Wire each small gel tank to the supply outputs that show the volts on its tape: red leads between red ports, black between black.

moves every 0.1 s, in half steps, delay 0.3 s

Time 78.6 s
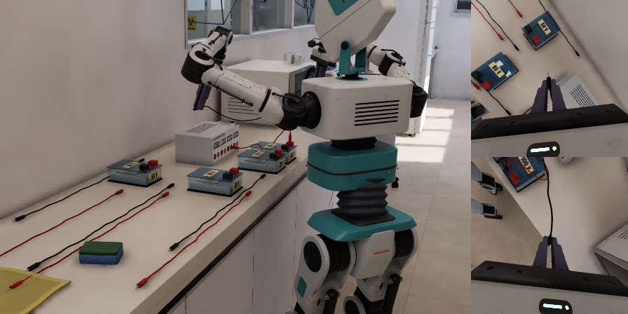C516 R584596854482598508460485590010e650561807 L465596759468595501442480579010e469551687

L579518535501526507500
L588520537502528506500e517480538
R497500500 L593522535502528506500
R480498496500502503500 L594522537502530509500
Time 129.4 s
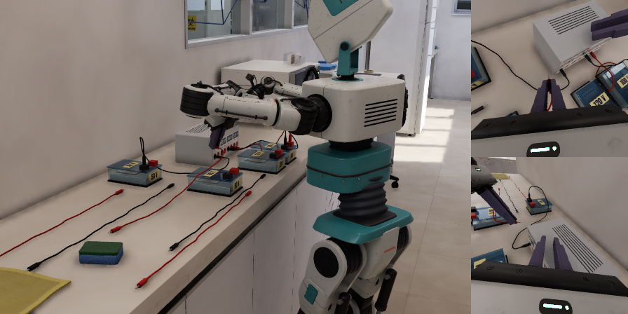C516 R482618799427550454446500584020e603598813 L481630758475582551571479568010e470569654

R500502500 L533512580506470492500
R501512501 L523508562505476493500
R500520503500502500500 L516506542503484495500
R500514503 L509502522503492497500
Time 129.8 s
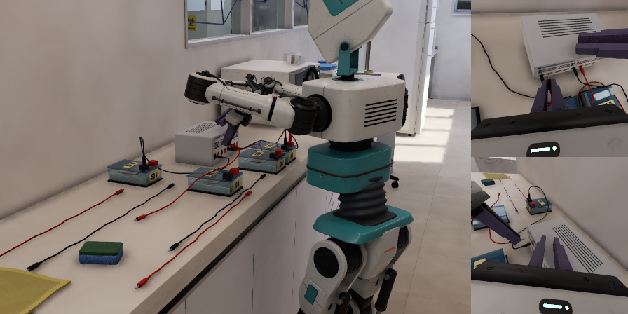C516 R482618800427550454446500584020e603598813 L491633777467582547549473583010e472565683

R501506499 L502502509
L500500503
L501500501500500500500
hold
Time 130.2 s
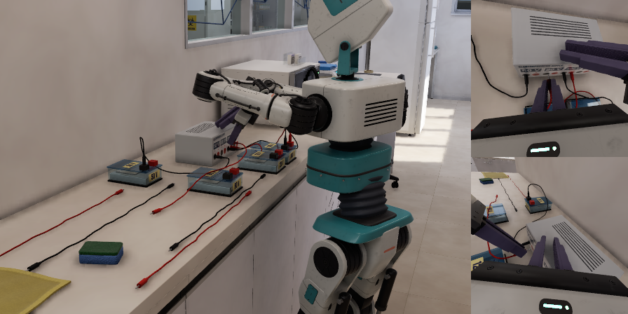C516 R482621800426550454447500585020e604599813 L495634787464583544537469588010e477567696

hold
hold
L501506504
L502514509
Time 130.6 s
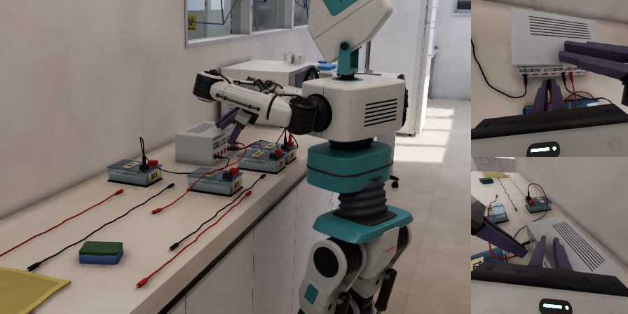C516 R482621800426550454447500585020e604600813 L495634787464582544536469588010e477567697

L502520514
L502524517
L504530520
L507532523e511512525
L506530522
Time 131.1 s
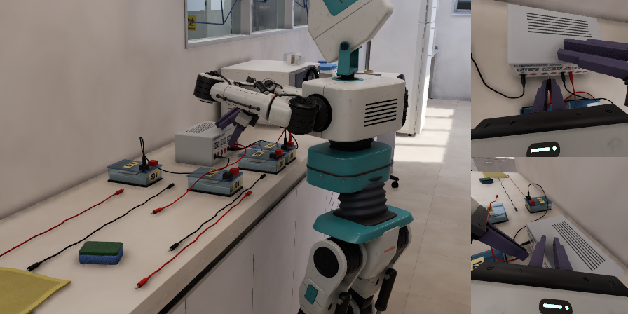C516 R482621800426550454447500585020e604600813 L495637789464582544536469588010e477568699

L503524519
L496516514
R500502500 L492510509
R499514501 L490504506
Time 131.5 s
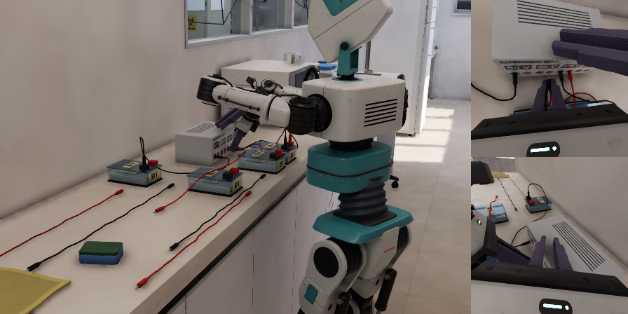C516 R482621800426550454447500585020e604600813 L496643794464582544536469588010e480571703

R499526501 L488500505
R500530500 L487498503
R500534500500500497500 L487498506
R501538501 L478500509500500503500
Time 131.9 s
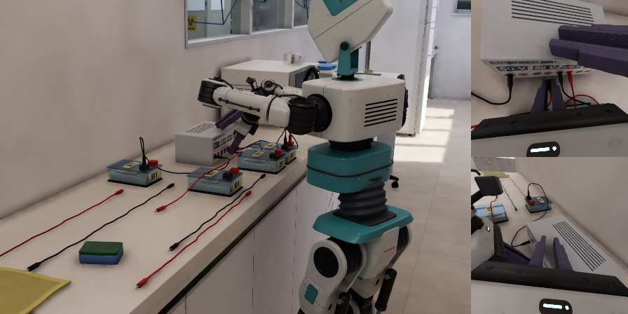C516 R482623800426550454447500585020e604600813 L495646796464582544536469588010e480573705

L469498514501498504500
L467496514
L464496513502498506500
L467498514
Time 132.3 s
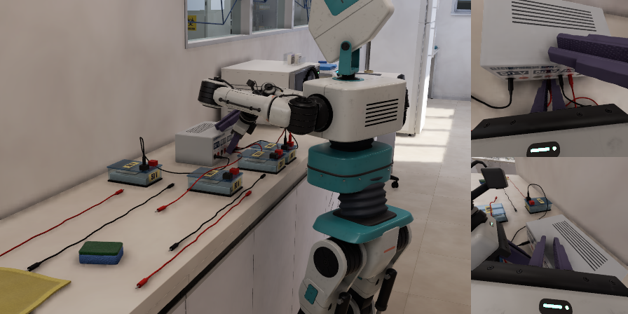C516 R482623800425547454447500585020e604602812 L493646797464582544537469588010e480574704

L471498512
L478500511504496504500
R498534504 L485500508503498503500
R501516504 L491500505
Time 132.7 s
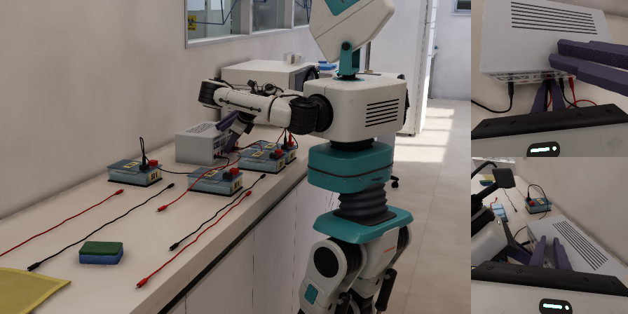C516 R482623799425547454447500585020e604602812 L491646798465583543537470588010e480574704

R503498503 L494502502501498501500e503494503
R500492503 L496502504
hold
hold
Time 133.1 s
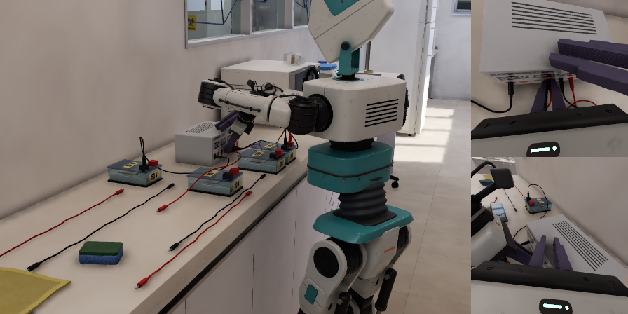C516 R482623800425548454447500585020e604602812 L491646798464583544537470588010e480574704

hold
hold
hold
hold
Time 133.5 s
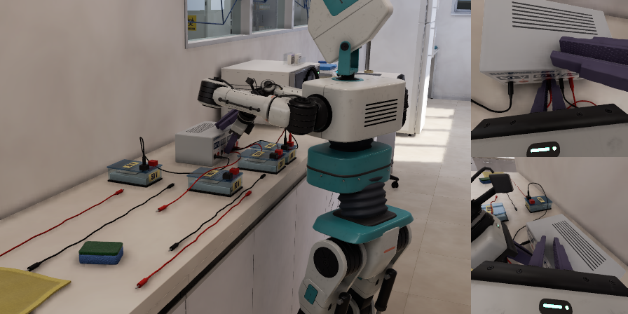C516 R482622800427550454447500585020e604600813 L491646798464582543536470588010e480573705

R499502501
hold
hold
L497500503500500500510
L497500503500500500507
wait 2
L496502501501500501500
hold
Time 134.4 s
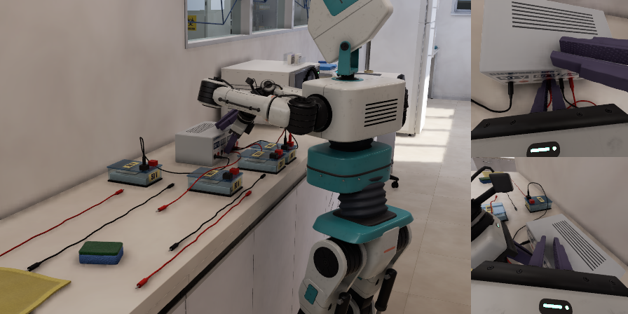C516 R482622800427550454447500585020e604600813 L491646798464583543536470588015e480573705

hold
hold
hold
hold
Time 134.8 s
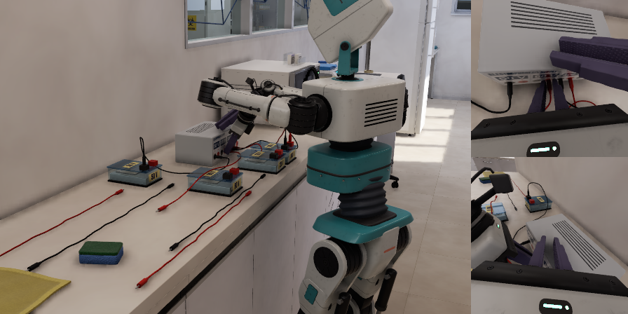C516 R482622800427550454447500585020e604600813 L491646798464582544537469588017e480573705

L497496497
L504482489
L511464479500498500500
L515450463499494499500
L512442444496486498500
L503440428494480500500e496454471
L494444417493474498503e495454464
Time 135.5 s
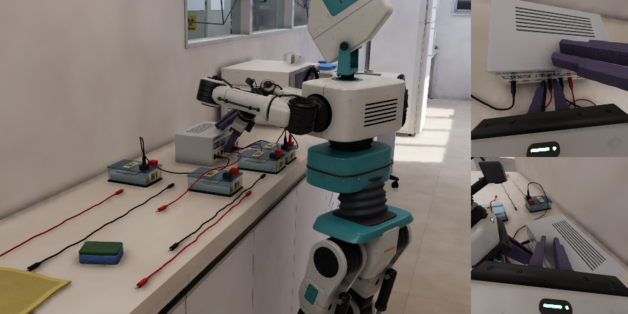C516 R482623800427550454447500585020e604600813 L492642796464582544536469588017e479571703

L484456407492472497500e490468455
L475470402492472497500e486478448
L465486400492472499500
L459496400492472499500
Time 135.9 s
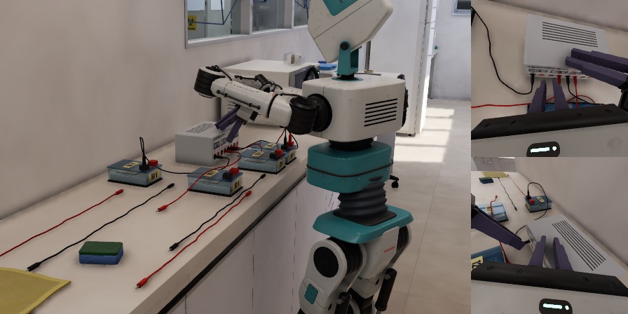C516 R482623800427550454447500585020e604600813 L493629781459584536523471593017e478562696

L458502401492472497500
L458502401492472497500
L458502401492472499500e490502431
L459502400492472499500e493500426
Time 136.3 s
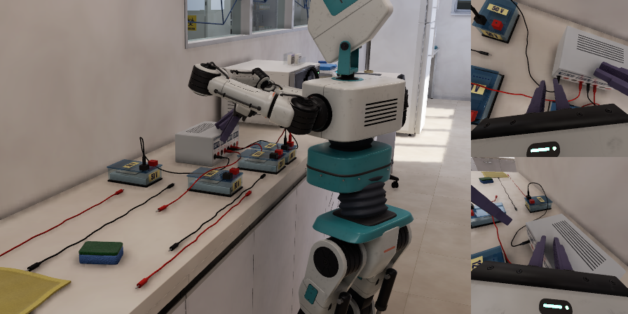C516 R482623800427550454447500585020e604600813 L486625759454586523503476597020e474560683

L458500401492472497500
L458502401492474497500
L459504403492474499500
L461506401492472499500
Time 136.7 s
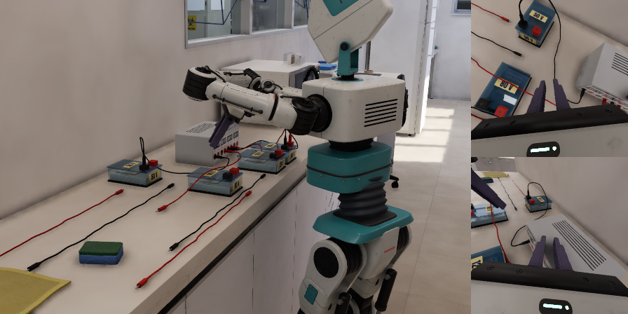C516 R482623800427550454447500585020e604600813 L477625738452587509483481597020e471561667

L459508403493472498500
L459512403493474498500
L461514401492474499500
L462516403492472499500
